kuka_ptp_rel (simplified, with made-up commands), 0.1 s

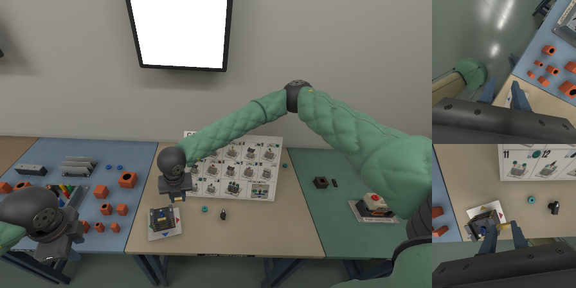R joints 79 40 -99 118 -105 80 -66, 630 -88 1022, -1 0 -100, -56 -83 1, 29. L joints 98 53 -112 121 -95 74 -52, 648 222 1102, 0 0 -100, 87 -50 0, 33. Torso joints 874. Base. Camera 274 112 1681, 49 -54 -69, -70 -71 5

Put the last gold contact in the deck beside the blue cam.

R: PTP_REL {A1 0.18, A2 -1.81, A3 0.07, A4 -1.77, A5 0.58, A6 -0.13, A7 -1.18}
R: GRIP(24.0)
L: PTP_REL {A1 0.04, A2 0.02, A3 0.02, A4 0.06, A5 0.02, A6 0.04, A7 0.04}
